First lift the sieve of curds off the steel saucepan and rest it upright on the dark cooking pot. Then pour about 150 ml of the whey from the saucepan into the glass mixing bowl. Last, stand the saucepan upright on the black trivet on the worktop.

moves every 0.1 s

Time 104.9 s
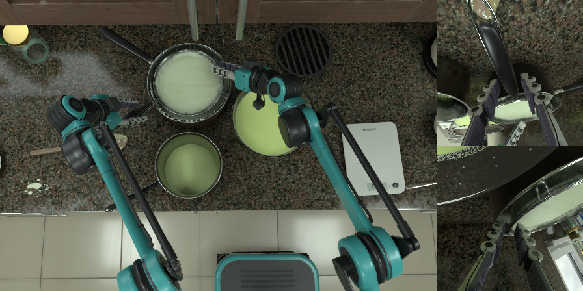C579 R501774357440565547420455460020e573702230 L441775323542587526447500585039e469694218

hold
L502498499
L502498500
hold
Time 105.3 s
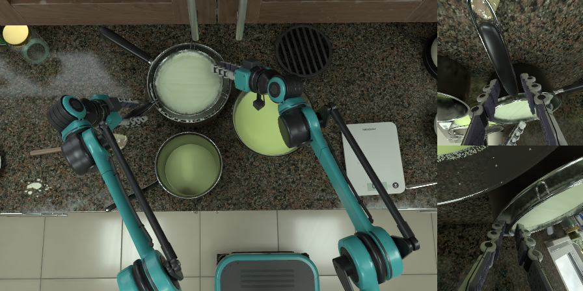C579 R501774357440565547420455460020e573702230 L441775323542587526447500585039e469694218

hold
hold
L501497499
R503494500501498501500 L501492499
R505488502 L501484499
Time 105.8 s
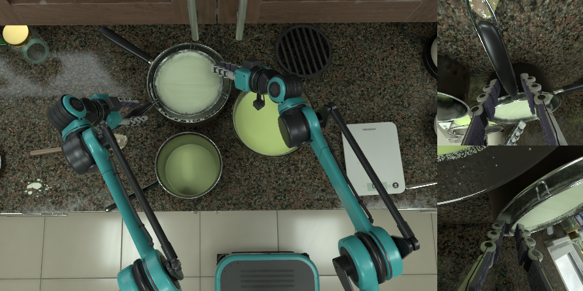C579 R501774357440565547420455460020e573702230 L441775324542587526447500585039e469694218

R508478503 L501474498
R510470502499499501500 L501465497
R508467493496503502500 L497456493
R505469483492506504500 L492450489
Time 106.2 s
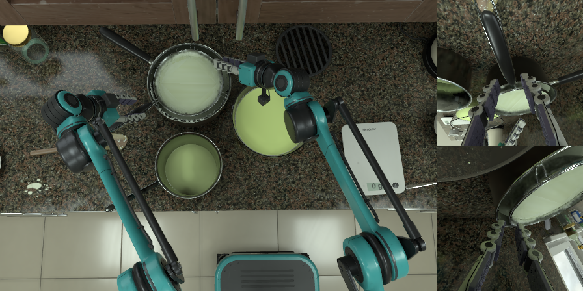C579 R503767357439564546421454459020e575699229 L441766323542587526447500585039e470690216

R500477472488510506500 L486447483
R496484463485513508505 L482448479
R493489458483515508500 L481453478
R492490456482515508510 L483459480
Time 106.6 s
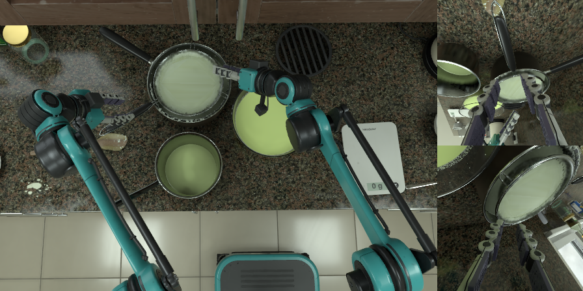C579 R502761348439566544421443477025e575687224 L436750318542587526447500585039e469684212

R492489456481515508500 L487467483
R493489456481515508505 L490475487
R492489455482516508500 L494483491
R492490455482516508504
